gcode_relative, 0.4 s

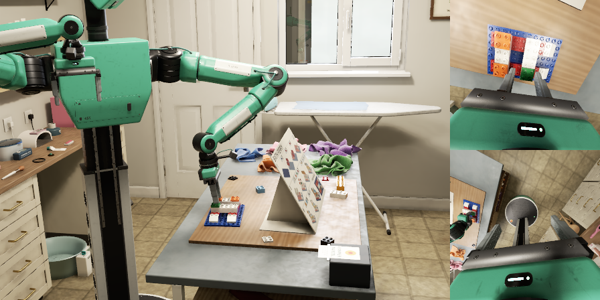R 404 -131 1347, 0 0 -100, 0 -100 0, 110. L 326 327 928, 9 15 -99, 87 -50 0, 42. Base. Camera 1979 -308 1604, -89 36 -27, 39 92 -3

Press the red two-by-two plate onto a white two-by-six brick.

T1 G91 G1 X-0.6 Y0.5 Z0.2
T2 G91 G1 X-40.0 Y84.3 Z34.8
